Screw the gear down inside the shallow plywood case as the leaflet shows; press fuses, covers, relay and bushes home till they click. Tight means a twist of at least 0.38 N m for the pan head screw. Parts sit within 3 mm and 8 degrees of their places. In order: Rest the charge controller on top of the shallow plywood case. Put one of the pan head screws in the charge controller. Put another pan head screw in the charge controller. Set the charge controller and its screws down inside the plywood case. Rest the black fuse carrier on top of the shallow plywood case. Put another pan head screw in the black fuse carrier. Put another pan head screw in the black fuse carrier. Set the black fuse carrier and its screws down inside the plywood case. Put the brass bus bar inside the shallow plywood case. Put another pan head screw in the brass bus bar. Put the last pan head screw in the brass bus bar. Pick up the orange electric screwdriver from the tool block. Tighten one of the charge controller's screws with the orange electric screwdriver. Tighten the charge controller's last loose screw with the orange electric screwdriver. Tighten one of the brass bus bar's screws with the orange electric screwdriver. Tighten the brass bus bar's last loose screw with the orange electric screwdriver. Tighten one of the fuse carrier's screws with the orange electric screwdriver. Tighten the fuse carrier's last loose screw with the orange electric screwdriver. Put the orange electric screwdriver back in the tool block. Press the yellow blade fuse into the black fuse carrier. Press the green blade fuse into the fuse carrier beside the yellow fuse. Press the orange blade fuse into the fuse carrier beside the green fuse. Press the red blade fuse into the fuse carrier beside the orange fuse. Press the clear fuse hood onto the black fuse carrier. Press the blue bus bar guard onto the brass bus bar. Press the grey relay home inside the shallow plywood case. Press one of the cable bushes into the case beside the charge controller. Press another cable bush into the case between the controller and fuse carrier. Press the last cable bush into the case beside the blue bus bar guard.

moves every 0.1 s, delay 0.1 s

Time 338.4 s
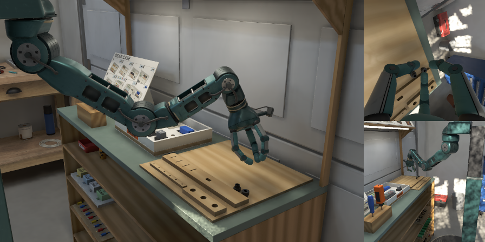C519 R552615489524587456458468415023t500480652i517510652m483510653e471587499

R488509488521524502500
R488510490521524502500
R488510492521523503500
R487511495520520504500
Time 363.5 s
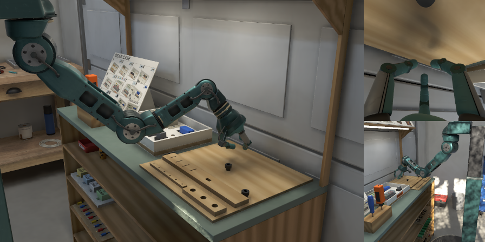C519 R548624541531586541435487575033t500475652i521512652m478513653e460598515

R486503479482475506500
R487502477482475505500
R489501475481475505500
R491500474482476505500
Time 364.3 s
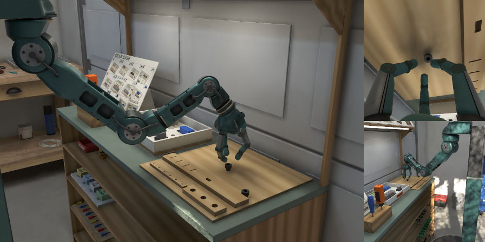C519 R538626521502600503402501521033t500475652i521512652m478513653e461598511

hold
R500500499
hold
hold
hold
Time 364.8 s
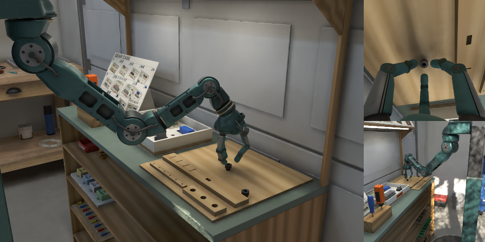C519 R537626519500600500401500516033t500475652i521512652m478513653e462597511

hold
R500500501
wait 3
R500506501
R500512501t500502500i498499500m503498499
R500514500t500504500i496498500m505497499
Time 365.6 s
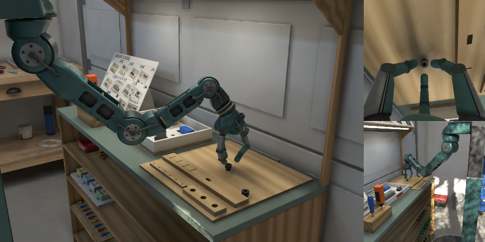C519 R538628519500600500401500516033t500475652i521512652m478513653e461598511

R500511500t500504500m505497500
R500506500t500504500i496498500m504498500
Rt500504500i496498500m504498500
Rt500504500
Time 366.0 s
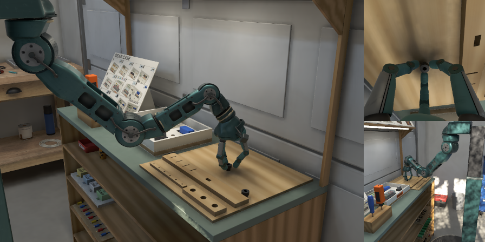C519 R538632519500600500401500516023t500480652i517510652m483510653e460599511

R500500500t500504498i494497497m506496497
Rt500510495i487492492m514492492
Rt500516492i479488487m521488487
Rt500516492i479488487m521488486
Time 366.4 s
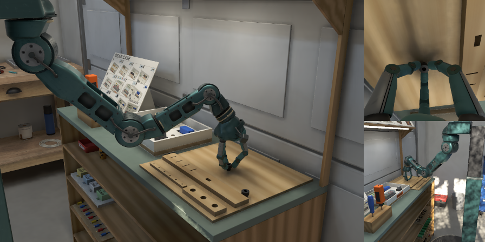C519 R538632519500600500401500516016t500483651i514508651m486508651e460599511

hold
R499498500i481489488m522488486
R498490503500499499500
R495482508500498499500
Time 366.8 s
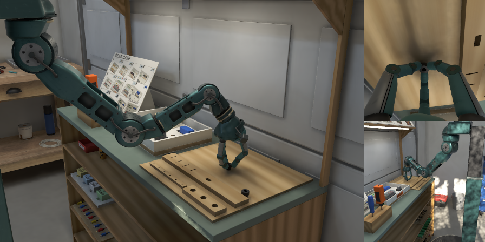C519 R537631519500600500401500515015t500484651i513508651m486508651e460599511

R487479519500495499500
R479480529499492499500
R474483538499490498500
R471486542499488498500
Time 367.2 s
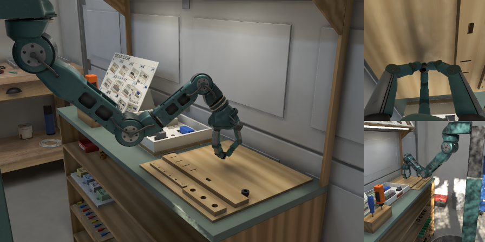C519 R531622529503600499400503507015t500484651i513508651m486508651e457601516

R470489543500488498500
R470491543500488498500
R470492544500488498500
R470493544501488497500
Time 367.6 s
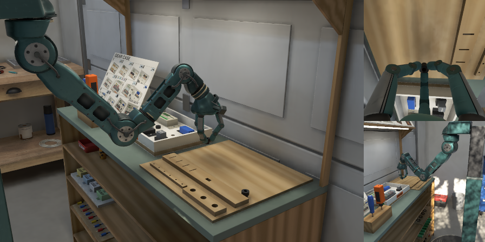C519 R518618547507600500401507488015t500484651i513508651m486508651e450604525

R470494544501488497500
R470495544500488498500
R470496544501488498500
R469497543501488498500
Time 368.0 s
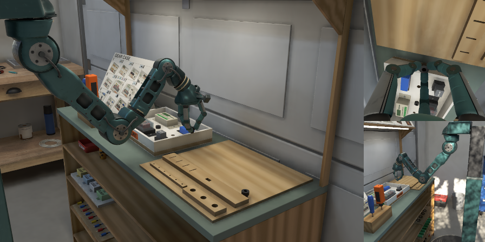C519 R505615567511599502405511471015t500484651i513508651m486508651e442605532

R469497543501487498500
R470498544501487497500
R470500544502488497500
R470501544502488498500
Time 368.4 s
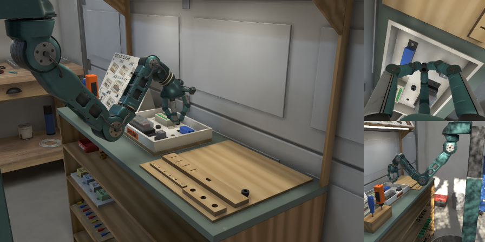C519 R492614586515599505413516454015t500484651i513508651m486508651e435606539

R470501544502488498500
R470502544502488498500
R469504543502488498500
R470506543502488498500i481490489m522487486
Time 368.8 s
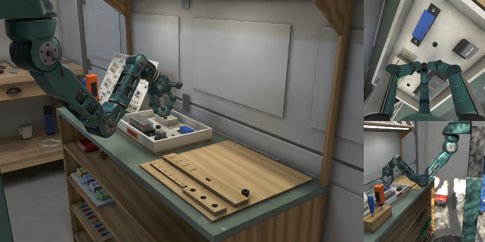C519 R479615605517598510423520439015t500484651i513508651m486508651e428604546

R470509543502488498500
R471512542502488498500
R475515536503489498500
R480518529503491498500
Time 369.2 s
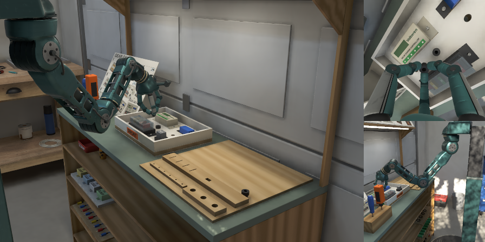C519 R466620624518597516436523427015t500484651i513508651m486508651e422603551

R487520519502494499500
R493518510
R498511504
hold
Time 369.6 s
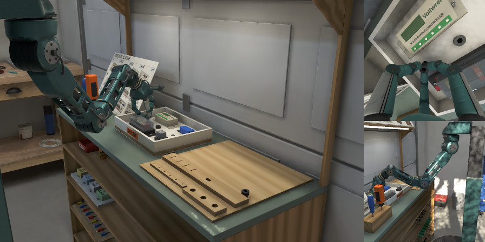C519 R461627631518597519441526423015t500484651i513508651m486508651e420604550

hold
Ri481490489
Ri481490489
Ri481490489
R500501500500499500500i481490489
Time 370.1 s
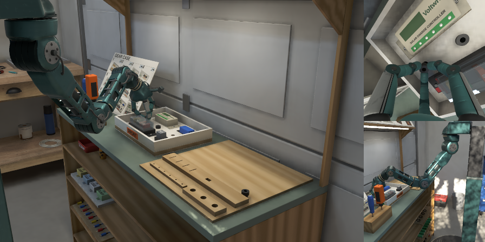C519 R461627631518597519441526423015t500484651i513508651m486508651e420604550

R501504500501499501500i481490489
R501505499i481490489
R501504499i481491489
R500503499i481491489
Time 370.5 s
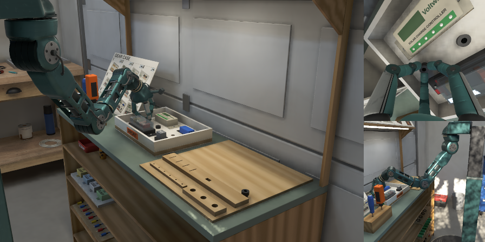C519 R461629631517597520442526423015t500484651i513508651m486508651e420605549

R500502498499500501500i480491489m521487486
R499502498i481491489m522487486
R498501501498500501500i481491489m522487486
R498501501497500503500i481491489m522487486
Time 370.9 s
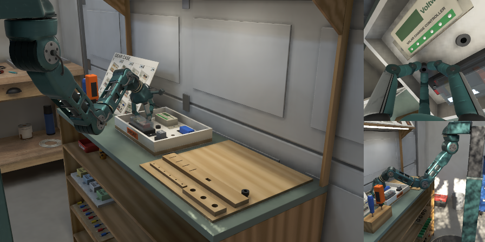C519 R461630631516597518442524423015t500484651i513508651m486508651e420605550

R501501501495500505500i480491488
R502501500493500506500i480491488
R503501501492500507500i481491488
R502501502494500506500i481491488m521487485
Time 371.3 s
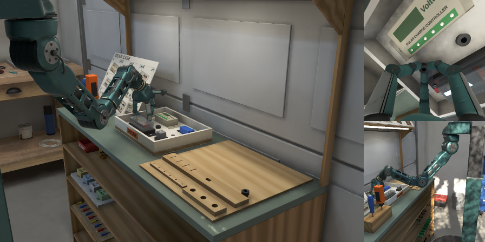C519 R461630631507599509440512421015t500484651i513508651m486508651e423599555

Ri481491489m521486486
Ri481491489m521486486
Ri481491489m522486486
Ri481491489m522486486
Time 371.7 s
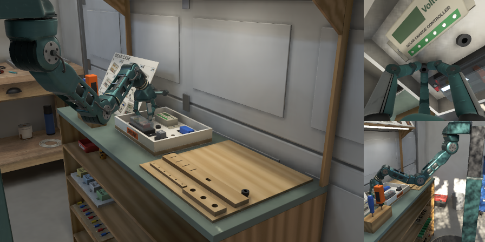C519 R461630631505600507440509421015t500484651i513508651m486508651e424598556

Rt500508497i490495495m511493494
Rt500499500i499500500m501500500
R501500500i501500500m499500500
Rt500499500i501501500m499501500
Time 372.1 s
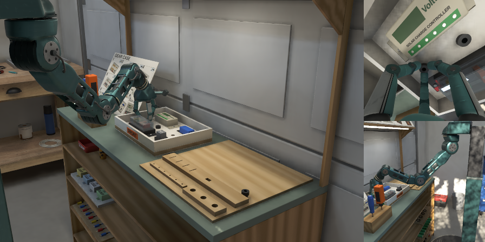C519 R462630631505600507440509421018t500481652i514508652m485509652e424598556

R500500500t500499499i502501499m499501499
Rt500498499m498501499
hold
Rt500499500i502501500
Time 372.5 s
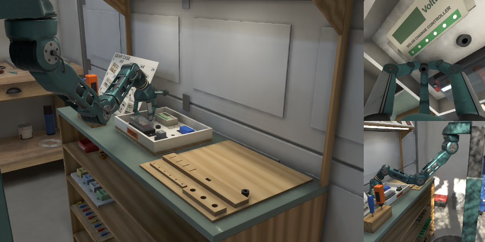C519 R462630631505600507440509421022t500480651i516509651m483510651e424598556

Rt500499501i503502501m498501501
Rt500499501m498501501
Rt500498501m498501501
hold
R500498500i501501501
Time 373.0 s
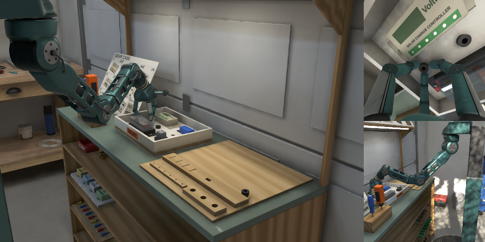C519 R462630631505600507440509421027t500478652i519511652m481511652e424598556

R500494500
R500491500
R500491500
R500492500
